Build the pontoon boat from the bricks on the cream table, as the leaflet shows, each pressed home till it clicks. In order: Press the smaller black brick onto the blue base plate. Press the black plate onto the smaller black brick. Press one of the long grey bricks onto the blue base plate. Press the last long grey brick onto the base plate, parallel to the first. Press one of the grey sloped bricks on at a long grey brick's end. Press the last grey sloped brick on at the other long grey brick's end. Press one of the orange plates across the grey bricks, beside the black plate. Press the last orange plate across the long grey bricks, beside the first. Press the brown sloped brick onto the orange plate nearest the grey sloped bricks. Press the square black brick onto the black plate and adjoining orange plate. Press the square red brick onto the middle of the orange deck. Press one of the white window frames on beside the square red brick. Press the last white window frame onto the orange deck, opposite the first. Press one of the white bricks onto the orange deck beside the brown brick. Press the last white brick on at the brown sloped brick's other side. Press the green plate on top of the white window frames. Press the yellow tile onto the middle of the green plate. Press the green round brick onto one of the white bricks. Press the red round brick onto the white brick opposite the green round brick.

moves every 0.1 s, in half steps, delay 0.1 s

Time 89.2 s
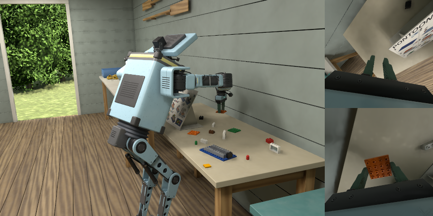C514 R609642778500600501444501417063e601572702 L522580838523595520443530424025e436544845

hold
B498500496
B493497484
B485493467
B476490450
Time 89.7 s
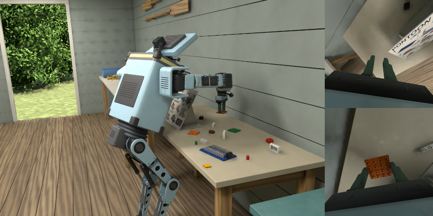C514 R610642773500600500441500419063e600572699 L525581835524595519441530425025e438544845

B470488439
B468487434
B468487434
B471489440
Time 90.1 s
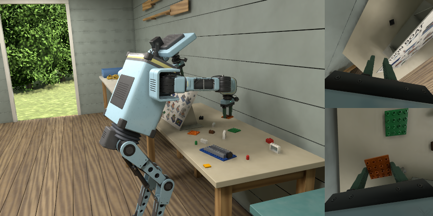C514 R613642734500600501428501431063e591572667 L540580811527595514428530437025e455544838

B476491450
B484493465
B492496482
hold
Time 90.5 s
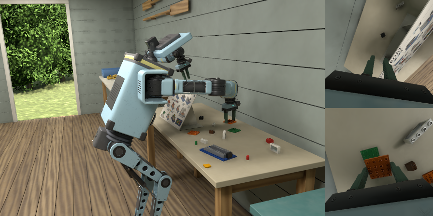C514 R610642707500600501419501441063e577572639 L548580792529595511420530448025e470544830

hold
hold
hold
hold
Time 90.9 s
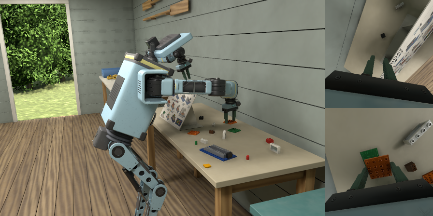C514 R610642707500600501419500441063e577572639 L549581793529595510420530448025e471544829

hold
hold
R494500485
R487500462
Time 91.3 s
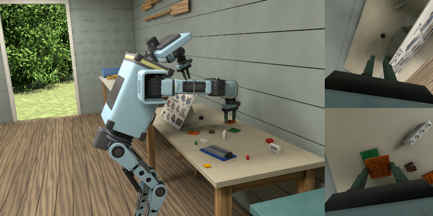C514 R610642707500600501419501441063e577572638 L549580793529595510420530448025e471544829

R478500425500502500500
R469500395
R462500378501502503500
R460500373501502503500
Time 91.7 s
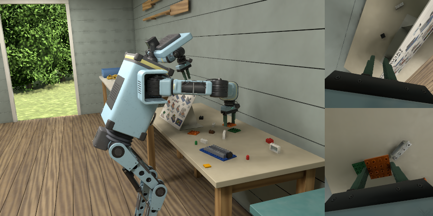C514 R605642689501600501418501442063e577570622 L549580792529595510420530448025e470544829

R460500373499502502500
R462500374
R462500374499502502500e445490387
R462500374499504502500e435488390
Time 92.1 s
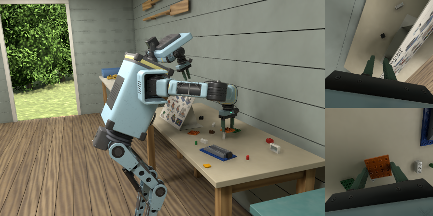C514 R597642662500600501418501443063e569569595 L549580793529595510420530448025e470544829

R459500375e424492393
R459500375e414498398
R462498374500502500500e406496408
R462502374
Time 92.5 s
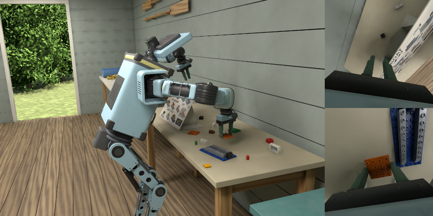C514 R588642635500600501417501445063e553567572 L549580792529595510420530448025e470544829

R463502376500502500500
R464506385
R474520413497502501500
R484536446
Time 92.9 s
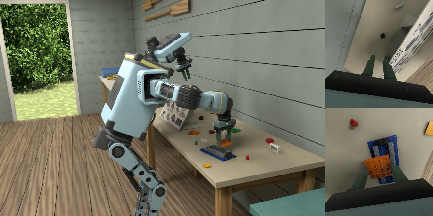C514 R581643609500600502416501446063e531567556 L549580792529595510420530448025e470544829

R494534475
R498520493
R500508500
hold
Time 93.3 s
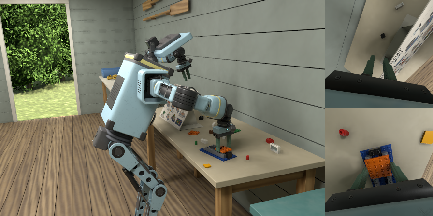C514 R579649604500600501416500446063e526568554 L549580793529595510420530448025e470544829

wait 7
R501502498
R504506495
R502506494
R501506498
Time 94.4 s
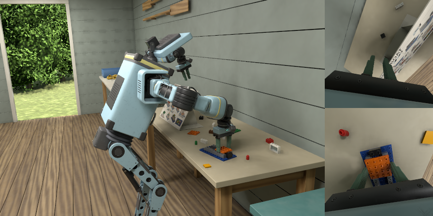C514 R580649604500600501416500446063e527568554 L549580792529595510420530448025e470544829

R498512499
R500516500
R498522499500500500500
R498528499
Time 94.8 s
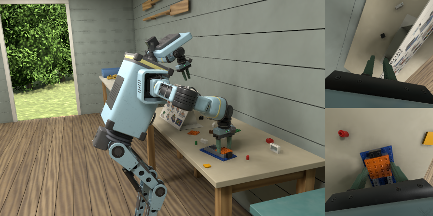C514 R580650604500600501416501446063e527568554 L549580793529595510420530448025e470544829

R498526499
hold
hold
R498512499
R500504500500500500510
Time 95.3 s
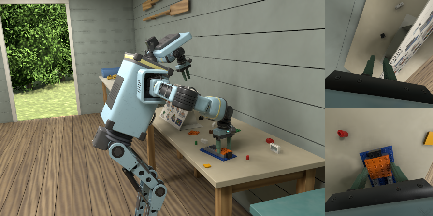C514 R580651604501600501416501446063e527568554 L549580793529595510420530448025e470544829

R500502500
hold
hold
R500496500
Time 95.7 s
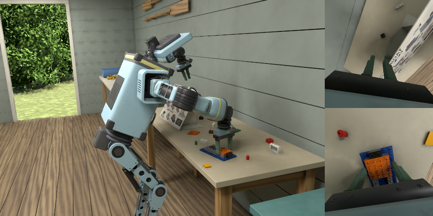C514 R580652604501600501416501446073e527568554 L549580793529595510420530448025e470544829

R499478502
R497462508500500500509
R491468528500496500500
R483486558500492500500
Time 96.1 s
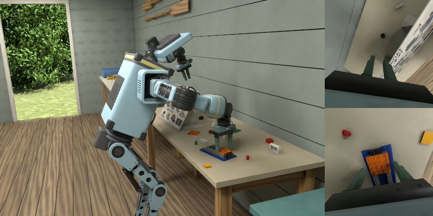C514 R580646605501600501416501446082e526568553 L549580792529595510420530448025e470544829

R475496589500488500500
R468500610500486500500
R464500616500484500500e579502547
R463500618499484502500e588500559
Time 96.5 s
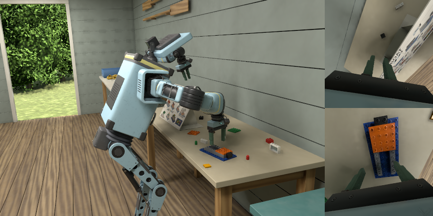C514 R574645625501600500421501438082e535569558 L549580792529595510420530448025e470544829

R466498617500484500500e590504572
R463502618502484501500e588510584
R465502619502484501500e586508591
R465500619500484500500e583510607
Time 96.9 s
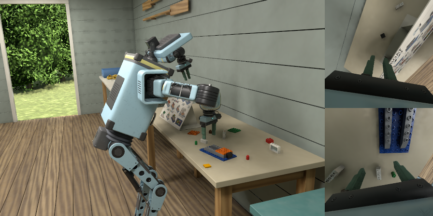C514 R566645650501600500429501429082e554569573 L549580792529595511420530448025e471544829

R463500618500484500500e574512615
R463500618502484501500e562512619
R463500618500484500500e552512629
R466500617500484500500e539512631
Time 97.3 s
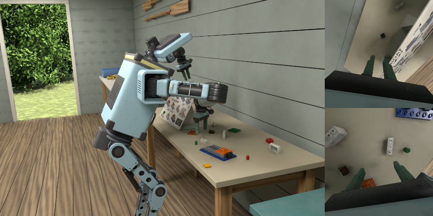C514 R558645675501600500438501421082e570572598 L549580792529595511420530448025e471544829

R466500615500486500500e526514625
R469500608502486501500e514510616
R474500578502490501500
R487498546500494500500
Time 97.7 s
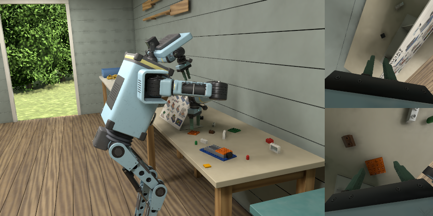C514 R550645699501600500447500415082e577574625 L549581793529595510420530448025e471544829

R494500519
R499500504502498501500
hold
hold
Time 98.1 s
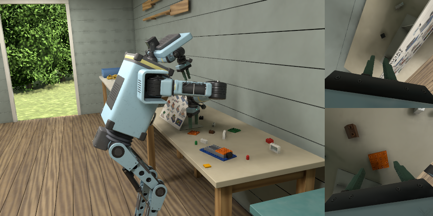C514 R549645703500600501449501414082e577575632 L549580792529595510420530448025e471544829

hold
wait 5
R501502498
hold
hold
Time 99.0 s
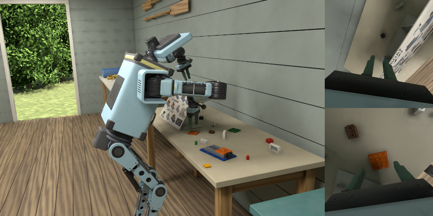C514 R549645703500600501448501414082e577575631 L549580793529595510420530448025e470544829

hold
R498518499
R499536497
R501550498500502500500
R500552500
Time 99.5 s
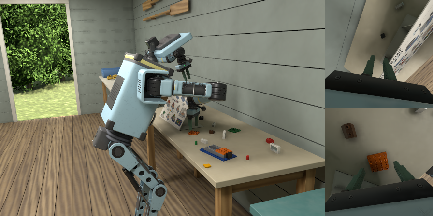C514 R549649702500600501449501414082e576577631 L549580793529595510420530448025e470544829

R498540499
R500520500
R500508500
hold
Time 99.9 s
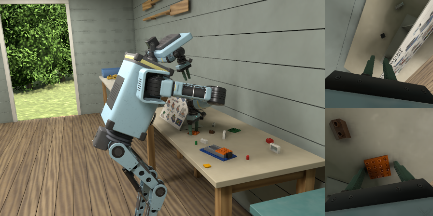C514 R549657702500600501448501415082e575582632 L549580793529595510420530448025e470544829

hold
R500498500500500500460
R500498500500500500460
R500500500500500500460
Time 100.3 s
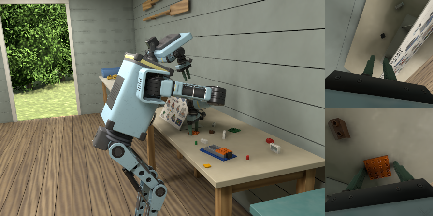C514 R549658702500600501448501415072e575582632 L549580792529595510420530448025e470544829

R500500500500500500490
R500500500500500500490
R500500500498500499490
hold
R500500500500500500500
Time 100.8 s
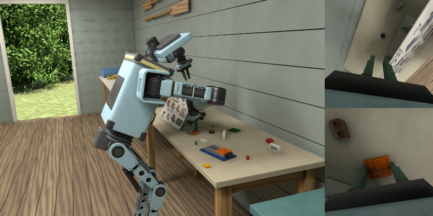C514 R549657702500600500448500415063e575582632 L549580792529595510420530448025e470544829

hold
hold
hold
R502468486500502500500
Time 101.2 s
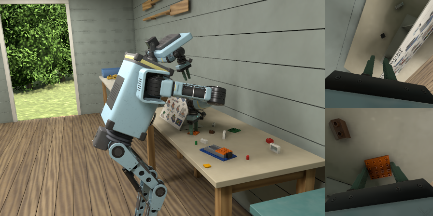C514 R549657702500600500448500415063e575582632 L549580792529595510420530448025e470544829

R509436465500506500500
R519432430500510500500
R525450399500514500500e492456390
R528474383500518500500
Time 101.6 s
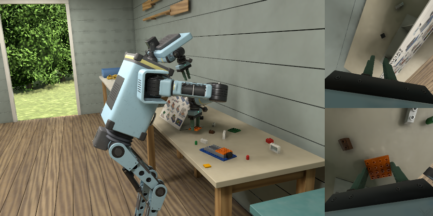C514 R552646692501600501443501418063e576576623 L549580793529595510420530448025e470544829

R529492379499520502500
R530500377499518502500
R532500378500518500500
R530500377500520500500e421484375
